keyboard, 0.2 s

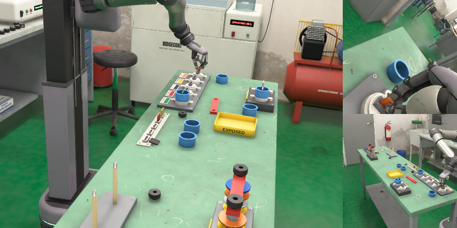R 150 518 1698, 3 100 -1, 98 -3 -19, 0, tips 12 32 104, 19 44 105, 6 44 105, -8 36 47. Base. Camera 576, 3 40 92, 100 -6 0

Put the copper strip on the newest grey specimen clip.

> z2 thumb 0 -6 1 index 0 4 1 middle 0 4 1
